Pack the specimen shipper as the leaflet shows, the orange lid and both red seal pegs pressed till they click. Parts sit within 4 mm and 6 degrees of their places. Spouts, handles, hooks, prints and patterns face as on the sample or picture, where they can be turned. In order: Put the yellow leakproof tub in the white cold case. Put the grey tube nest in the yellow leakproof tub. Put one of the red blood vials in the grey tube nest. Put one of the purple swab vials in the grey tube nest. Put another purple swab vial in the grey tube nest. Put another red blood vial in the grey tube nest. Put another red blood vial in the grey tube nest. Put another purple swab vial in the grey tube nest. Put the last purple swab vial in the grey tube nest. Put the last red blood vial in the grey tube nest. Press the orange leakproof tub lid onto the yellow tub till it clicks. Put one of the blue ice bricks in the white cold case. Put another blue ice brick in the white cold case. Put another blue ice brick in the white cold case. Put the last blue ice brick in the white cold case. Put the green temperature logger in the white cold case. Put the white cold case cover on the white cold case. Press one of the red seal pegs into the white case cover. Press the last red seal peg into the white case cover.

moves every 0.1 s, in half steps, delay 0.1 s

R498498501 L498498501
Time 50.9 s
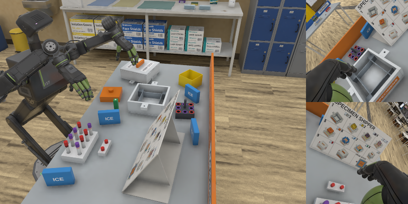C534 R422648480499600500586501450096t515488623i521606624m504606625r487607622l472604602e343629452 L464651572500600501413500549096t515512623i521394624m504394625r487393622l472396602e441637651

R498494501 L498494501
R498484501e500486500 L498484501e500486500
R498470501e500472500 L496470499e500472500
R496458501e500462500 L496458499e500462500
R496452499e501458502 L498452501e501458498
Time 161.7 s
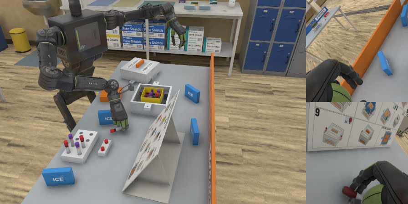C534 R463712498500600500543500410011t515534625i524559626m506560625r490543556l478542551e386634492 L541644615501600501423500564030t515476625i523431626m506431625r490460566l478461559e494616698

R507514504500488500500
R502514501501496498500
R498512501
hold
hold
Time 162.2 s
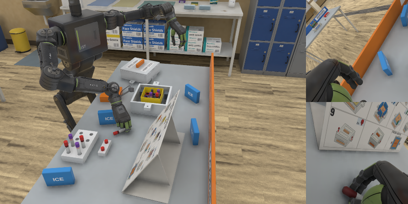C534 R465715499500600500550500413011t515534625i524559626m506560625r490543556l478542551e387634493 L541644615501600501423500564030t515476625i523431626m506431625r490460566l478461559e494616698

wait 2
R496500499t501510497i499495498m500495498
Rt500503499i500498499m500498499
Rt500499500i500501500m500501500
R498498501t500497500i500503500m500503500
R498490501t500495500i500505500m500505500
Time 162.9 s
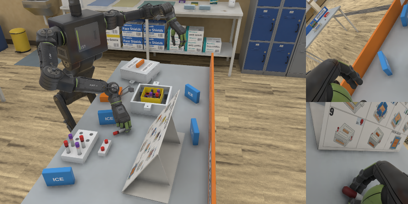C534 R465715498501600501550500413013t515533625i524561626m506561625r490543556l478542551e387634493 L541644615501600501423500564030t515476625i523431626m506431625r490460566l478461559e494616698

R498480501t500498500i500502500m500502500r500499502l500499501
R495460497499500498500t500493500i500507500m500507500
R491446497503500495500i500506500r500498506l501498505
R480442489508500485500r500499504
R468452483514500477500l501499503
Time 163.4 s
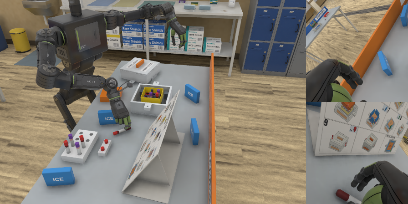C534 R464707498503600502550500413029t515525625i524569626m506569625r490541560l478540554e384631491 L541644615501600501423500564030t515476625i523431626m506431625r490460566l478461559e494616698

R460472478518498470500r500500502l500500504e409488481
R458494477519498467500r500500502
R460508478520500469500r500500502
R463512480519500471500r500500502
R468508483515500475500r500500502l501500501
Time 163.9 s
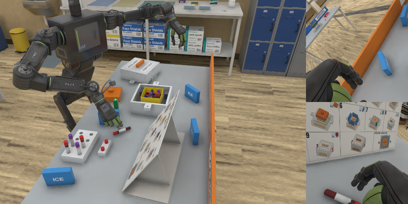C534 R455703493530594518550501413031t515524625i524570626m506570625r490541564l478539559e361630487 L541644615501600501423500564030t515476625i523431626m506431625r490460566l478461559e494616698

R473506487511500480500
R481504491506500486500r500500502
R488504495504500493500
R493502498503500497500
hold
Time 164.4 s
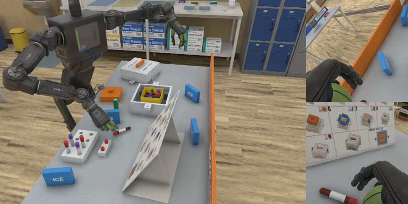C534 R451704491542587525550501414031t515524625i524570626m506570625r490541566l479539560e349632489 L541644615501600501423500564030t515476625i523431626m506431625r490460566l478461559e494616698

hold
hold
hold
R500508500499498498500
R500518500
R498530501
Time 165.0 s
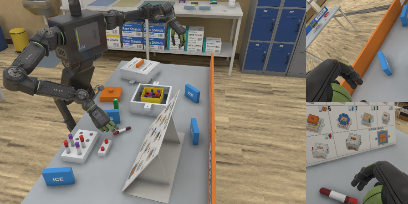C534 R451706491542587526551501414031t515524625i524570626m506570625r490541566l479539560e348632489 L541644615501600501423500564030t515476625i523431626m506431625r490460566l478461559e494616698

R498536501
R499532502
R498524501t500506500i500494500m500495500
R498514501
R498508501i500494500m500495500
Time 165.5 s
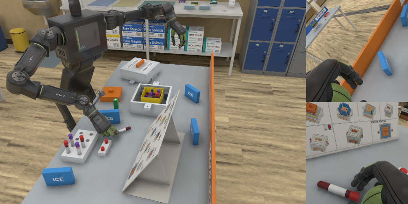C534 R451714491542587526551501414026t515527625i524567626m506568625r490541566l479539560e350637490 L541644615501600501423500564030t515476625i523431626m506431625r490460566l478461559e494616698

Rt500505500i500494500m500495500
Rt500504500i500494500m500495500
Rt500505500i500494500m500495500
Rt500503500i500494500m500495500
Rt500503499i499498499m500499499
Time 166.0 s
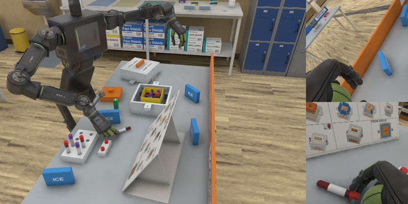C534 R451714491543587526551500414013t515532625i524559626m506562625r490541566l479539560e350638490 L541644615501600501423500564030t515476625i523431626m506431625r490460566l478461559e494616698

Rt501508497i499497498m500498498r500500498l500500499
Rt501512496i499496498m500496498r500500497l500500497
Rt501512496i499494498
Rr500500497l501500497
R496492501m499495498r500500497l501501498
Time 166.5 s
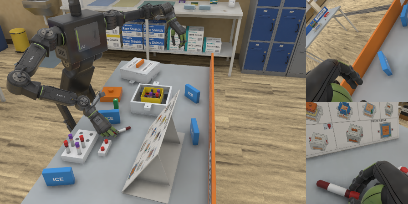C534 R451714491542587526551501414011t515534624i524558626m507561625r490541563l479539557e350638490 L541644615501600501423500564030t515476625i523431626m506431625r490460566l478461559e494616698

R496480499499498502500l501501498e503482495
R494466495496496507500t501508498i499495498r500500497l500500498e503466491
R490458495491492513500t501507499i499496499m500496499l500500498
R488456493487490519500t501507498r500501497l500500498
R483458491484488524500l500501498
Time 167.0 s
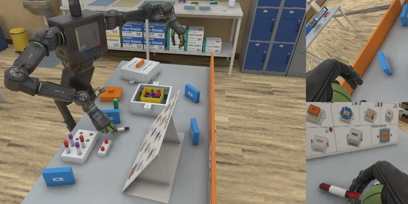C534 R449708490535591523555500416009t515535624i524556625m506561625r490541559l479540554e350632488 L541644615501600501423500564030t515476625i523431626m506431625r490460566l478461559e494616698

R480460489481486527500t500507498m500494498r500501498
R480464489479484529500
R481468491479484527500r499501499l500501499
R481468491477484528500
R480470489476484526500e518470497
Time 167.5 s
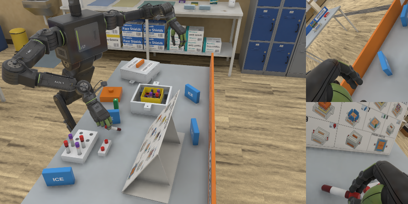C534 R444699486510599509565500424008t516535624i523555625m506561625r490542557l478541552e352623487 L541644615501600501423500564030t515476625i523431626m506431625r490460566l478461559e494616698

R481472491476484526500
R481476491476486524500
R480478489473486523500t498507498
R478478490473486523500
R479478492473486523500
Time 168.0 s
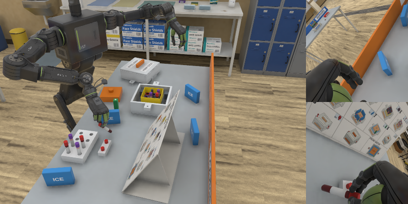C534 R438692482487598485575500434008t515535624i523555625m506561625r490542557l478542551e355617486 L541644615501600501423500564030t515476625i523431626m506431625r490460566l478461559e494616698

R479480492473484523500
R479480492473484521500e517484501
R479482492472486519500
R478482490470486519500
R476484490470484519500i500501500
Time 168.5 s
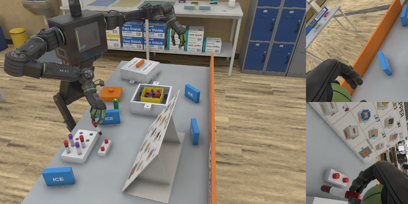C534 R432687479473587458584500445008t515535624i523555625m506561625r490542557l478542551e358613486 L541644615501600501423500564030t515476625i523431626m506431625r490460566l478461559e494616698

R476486490470484517500
R474488491469486515500
R474490491469486515500t499506498i500497499e496516499
R477494492469486515500t499503499i500498500m500496498l500500501
R477498492470486513500i500499500r500500501l501499501e496522499
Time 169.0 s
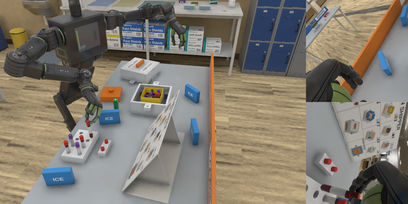C534 R426683475469567432591500458008t515535624i523555624m506561625r490542557l478542551e359613486 L541644615501600501423500564030t515476625i523431626m506431625r490460566l478461559e494616698

R481504493474488510500t499505499m500495498e490526501
R483510493479492508500t499507498e494524500
R488512495487494506500t499508498i500499500e501520502
R493514498492496502500m499494498r500501499l500501499e500514500
R496510499e500510500
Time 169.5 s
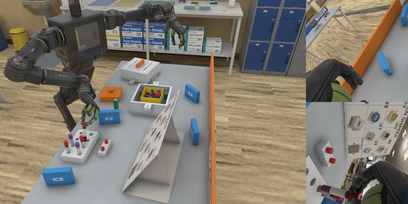C534 R423684473471550419594500466008t515535624i524554625m507561625r490542558l479541552e357619486 L541644615501600501423500564030t515476625i523431626m506431625r490460566l478461559e494616698

Re500504500
hold
hold
R498498501502500499500
R498498499506500498500
R498496499510500499500
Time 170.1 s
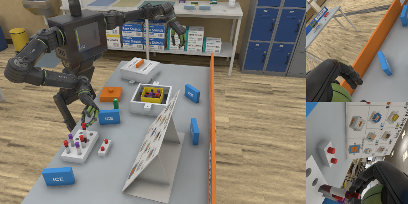C534 R423685473471550419594500467008t515535624i524554625m506561625r490543557l478542552e357621486 L541644615501600501423500564030t515476625i523431626m506431625r490460566l478461559e494616698

R496496501514500498500
R496494501516500497500
R498494499516500497500
R498496499516500497500
R498496501518500497500
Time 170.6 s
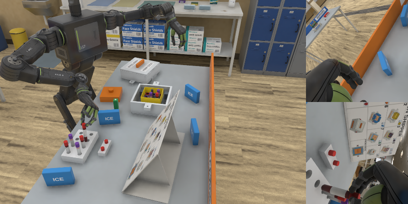C534 R422685473472561426594503467008t515535624i524554625m506561625r490543557l478542552e352618487 L541644615501600501423500564030t515476625i523431626m506431625r490460566l478461559e494616698

R498494501515500495500
R498494501513500496500i499498499r500500499
R498496501512500498500
R498496501508500498500
R498498499
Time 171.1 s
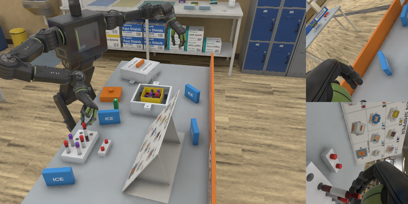C534 R423685473474571434594505467007t515535624i523553624m506561625r490543556l478542551e347617487 L541644615501600501423500564030t515476625i523431626m506431625r490460566l478461559e494616698

hold
hold
hold
R499504502502500499500
R499512502
R498518501502500499500
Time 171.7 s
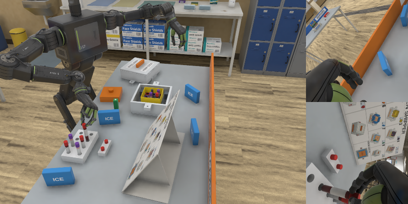C534 R423686473474572436594504467007t515535624i523553624m506561625r490543556l478542551e346617487 L541644615501600501423500564030t515476625i523431626m506431625r490460566l478461559e494616698

R498524501
R498526501
R498524501
R496522501
R498516501
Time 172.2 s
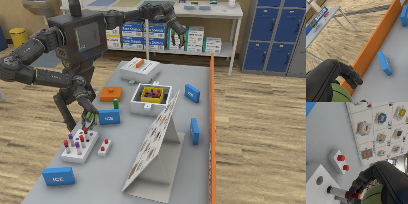C534 R422692473474572436594505467007t515535624i523553624m506561625r490543556l478542551e348619487 L541644615501600501423500564030t515476625i523431626m506431625r490460566l478461559e494616698

R498508501
hold
R498498501
hold
Rt499505498i500499500m500495498
R498500501t500502499i500499500m500498499
Rt500499500i500501500m500501500
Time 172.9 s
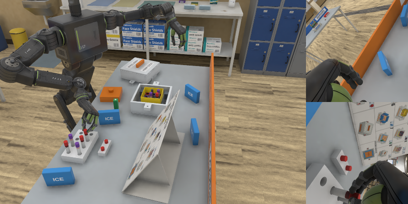C534 R422694473474572436594504467008t515534624i523553624m506561625r490543556l478542551e349621487 L541644615501600501423500564030t515476625i523431626m506431625r490460566l478461559e494616698

Rt500497500i500504500m500504500
R498496501t500495500i500506500m500505500
R498490501t500492500i500511501m500508500r500499502l501498502
R498480501502500499500t500495500m500504500r500498507l500499503
R498464501505500496500t501495500i501510501m500504500r500498506l501498506e482480501
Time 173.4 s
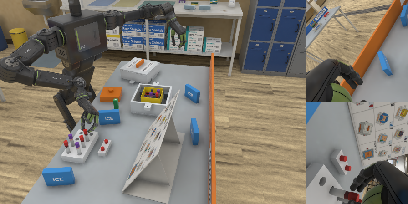C534 R422693473474572436594505467022t514527624i523562625m506568625r490542558l479541552e348620487 L541644615501600501423500564030t515476625i523431626m506431625r490460566l478461559e494616698

R496452499509498495500r500499503e470470503
R494452495519496492500r500500502l500500503e455476509
R494462493526496490500t500499500r500500502l500500502
R493476492530496489500l500500502
R493488492532494488500r500500502
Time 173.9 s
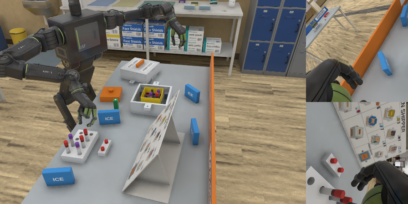C534 R422684473480583448595504470030t515524624i524569626m506570625r490541564l479540558e339615489 L541644615501600501423500564030t515476625i523431626m506431625r490460566l478461559e494615698

R494496493534494488500r500500502
R494500493534494488500
R493504492534494490500
R495506491534494490500
R496506493533496490500
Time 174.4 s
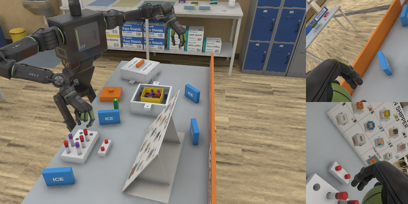C534 R421684471491597475597503476031t515524624i524569626m506570625r490540566l479539559e329614493 L541644615501600501423500564030t515476625i523431626m506431625r490460566l478461559e494615698

R496506493529496491500
R494504495525496493500
R495504497521496494500
R498502499513498496500
R498500501508498498500
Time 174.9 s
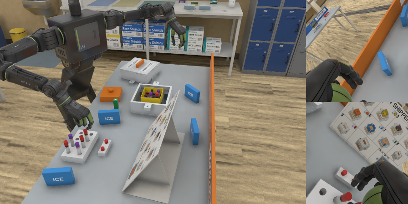C534 R421686470498600498598501480031t515524624i524569626m506570625r490540566l479539559e328615493 L541644615501600501423500564030t515476625i523431626m506431625r490460566l478461559e494615698

R498498501504500499500
hold
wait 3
R499498502
R499500504
hold
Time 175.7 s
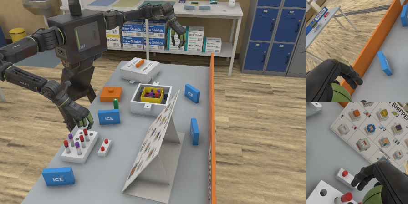C534 R421686470499600501598501480031t515524624i524569626m506570625r490540566l479539559e328615493 L541644615501600501423500564030t515476625i523431626m506431625r490460566l478461559e494615698

R499498502
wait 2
R498504501
R498512501
R498522501
R498526501500498500500
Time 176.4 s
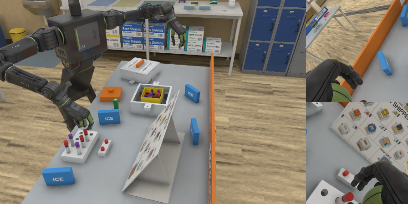C534 R421688471499600501598501480031t515524624i524569626m506570625r490540566l479539559e328615493 L541644615501600501423500564030t515476625i523431626m506431625r490460566l478461559e494615698

R498522501
R498516501t500505500i500494500m500495500
R498508501
R498504501i500494500m500495500
R499502502t500504500i500494500m500495500
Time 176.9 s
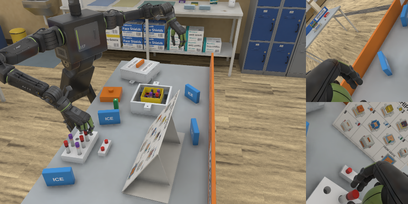C534 R421693471499600501598501481023t515527624i524565626m506567625r490540566l479539559e330616493 L541644615501600501423500564030t515476625i523431626m506431625r490460566l478461559e494615698

R499500502t500504500i500494500m501495500
Ri500494500m501495500
Rt500504500i500493500m500495500
Rt500499500i500493500m500494500
Rt500503499i499498499m500498499
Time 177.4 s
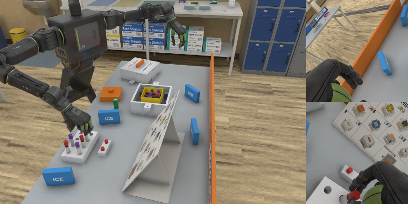C534 R421694471499600501598501481012t515531625i524557626m507560626r490540566l479539559e330616492 L541644615501600501423500564030t515476625i523431626m506431625r490460566l478461559e494615698

Rt500509497i499498498m500498498r500500498l500500499
Rt501515496i499498498m499497498r500500497l500500497
R498496501t501513496i499496498m499496498l501500497
R498490501t501511497i498494498m500494498r500500497
R498480501m500493497r500500497l501501498
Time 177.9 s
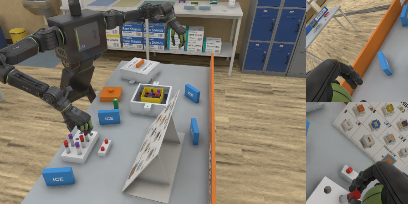C534 R421694471499600501598501481009t515534624i524556626m506560626r490540563l479540557e330616492 L541644615501600501423500564030t515476625i523431626m506431625r490460566l478461559e494615698

R499464502l500500498
R499450504r500500497l500500498
R504440507l500500498
R512436513e498482501 Le502502499
R531436533r500501497l500501498
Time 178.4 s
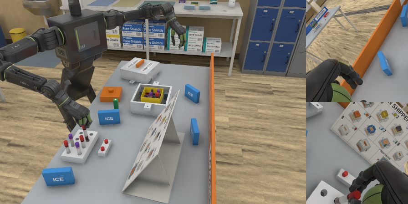C534 R421684471499600501598501481009t515533624i524556626m506559625r490540560l479540554e327615494 L541644615501600501423500564030t515476625i523431626m506431625r490460566l478461559e494615698

R549438552
R562450567501500502500
R568464574r500501499l500501499e559474480
R573474576e573470480
R573480576
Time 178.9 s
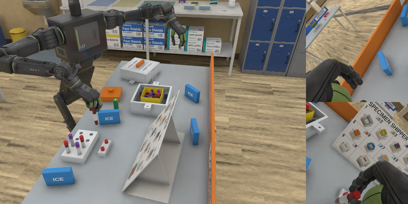C534 R434670484498600501598502481009t515533624i524556626m506559625r490541557l478541552e336609490 L541644615501600501423500564030t515476625i523431626m506431625r490460566l478461559e494616698

R572482579501502502500r499501499
R571486577
R571486577e595476497
R571486577500500500500e599476504
R571484577e601480510
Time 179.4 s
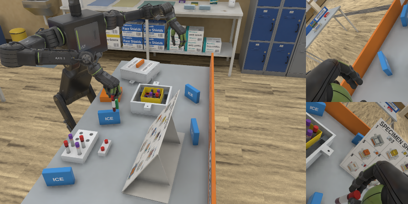C534 R455666505497600501598503480009t515533624i524556626m506559625r490542556l478542551e359603487 L541644615501600501423500564030t515476625i523431626m506431625r490460566l478461559e494616698

R573484576e603482517
R573486576500500500500e604480525
R573486576
R571484577500500500500
R571484577
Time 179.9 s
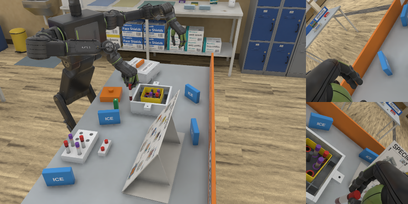C534 R475663525496600501598504480009t515533624i524556626m506559625r490542556l478542551e386597492 L541644615501600501423500564030t515476625i523431626m506431625r490460566l478461559e494616698

R570486575500500500500e593492552
R570486575e589490559
R571488577500500500500e586496564
R571492577e581504568
R570504575500502500500e578512573
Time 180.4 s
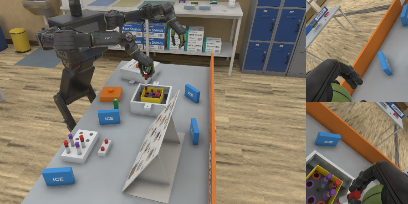C534 R495660546495600500598505480009t515533624i524556626m506559625r490542556l478542551e410595506 L541644615501600501423500564030t515476625i523431626m506431625r490460566l478461559e494616698

R567518570e572522574
R553540559500500500500e560546561
R537562541e546580541
R516566518e526590517
R501560504e509582502
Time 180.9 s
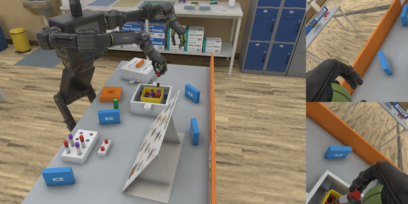C534 R511668563494600500598506479009t515533624i524556626m506559625r490542556l478542551e427605522 L541644616501600501423500564030t515476625i523431626m506431625r490460566l478461559e494616698

R496540499e499558498
R496524499e500536500 Le500498500
R496512501
hold
hold
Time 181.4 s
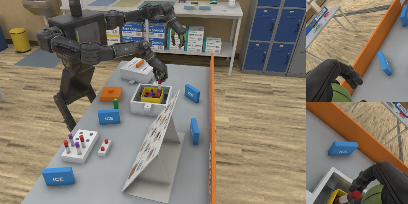C534 R512678564495600501598505479009t515533624i524556626m506559625r490542556l478542551e428619522 L541644615501600501423500564030t515476625i523431626m506431625r490460566l478461559e494616698

hold
hold
hold
R495496497
hold
hold
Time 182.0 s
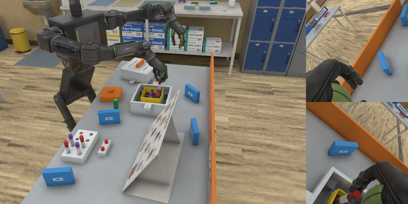C534 R512678563495600500598505479009t515533624i524556626m506559625r490542556l478542551e428619522 L541644615501600501423500564030t515476625i523431626m506431625r490460566l478461559e494616698

R498496499
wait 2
R496498501
R496500501499500496500e501518502
R494502502e498520499
R494502500499500496500e498518499
R494502500496500495500e498514499
